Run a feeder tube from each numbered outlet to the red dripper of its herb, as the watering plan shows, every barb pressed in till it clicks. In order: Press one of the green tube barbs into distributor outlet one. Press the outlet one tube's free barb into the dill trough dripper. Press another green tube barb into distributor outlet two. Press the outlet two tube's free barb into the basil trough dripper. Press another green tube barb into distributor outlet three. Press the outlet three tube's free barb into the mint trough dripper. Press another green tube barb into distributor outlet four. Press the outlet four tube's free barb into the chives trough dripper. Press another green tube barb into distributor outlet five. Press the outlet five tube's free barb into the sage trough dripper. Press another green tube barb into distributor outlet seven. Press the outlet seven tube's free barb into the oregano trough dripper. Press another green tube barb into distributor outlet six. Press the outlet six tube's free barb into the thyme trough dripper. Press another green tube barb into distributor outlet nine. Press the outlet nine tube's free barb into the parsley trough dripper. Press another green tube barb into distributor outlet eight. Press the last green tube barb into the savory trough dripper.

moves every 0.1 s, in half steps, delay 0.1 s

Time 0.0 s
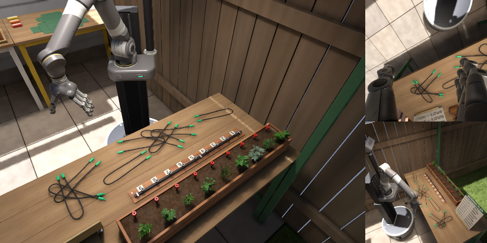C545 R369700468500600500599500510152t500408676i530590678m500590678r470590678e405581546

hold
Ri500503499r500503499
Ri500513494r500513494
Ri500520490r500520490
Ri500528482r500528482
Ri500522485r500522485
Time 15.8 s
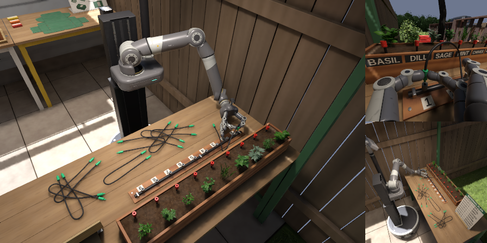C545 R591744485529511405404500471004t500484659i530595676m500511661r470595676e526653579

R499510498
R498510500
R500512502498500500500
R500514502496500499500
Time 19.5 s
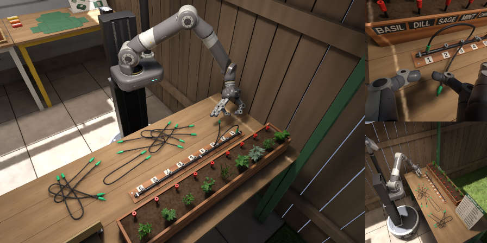C545 R585740508508580441404492475024t500476657i530625657m500523660r470625657e510614550

R466498486555510521500
R464500486553508519500
R468502488546508515500
R471504491538508511500
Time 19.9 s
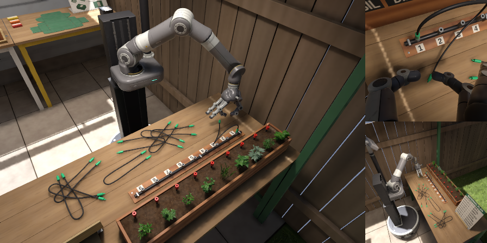C545 R578740507494596474403488477024t500476657i530625657m500523660r470625657e504613528

R471506491537508511500e471528403
R462510487535508508500e458538381
R449512480536510506500e446542381
R444516485524508504500e443530402
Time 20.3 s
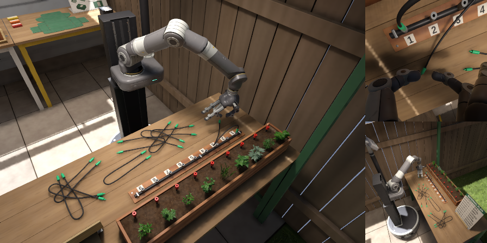C545 R570741505488599500403488480024t500476657i530625657m500523660r470625657e495619506

R443524489503506497500e445508436
R454526493493504494500e459498464
R476522498495502497500e480504479
R492514498e494508488
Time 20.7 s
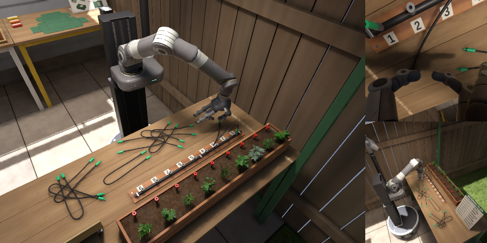C545 R560746504491600500402491483024t500476657i530625657m500523660r470625657e486620496

R498508500500500500500
hold
hold
hold
